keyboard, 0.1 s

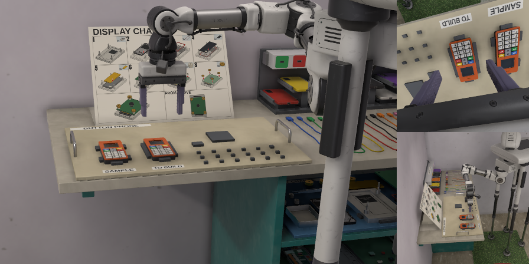R -76 500 1577, 0 100 0, -96 0 -26, 80. Base. Camera 633, 1 33 94, 100 -3 0

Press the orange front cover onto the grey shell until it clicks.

esc
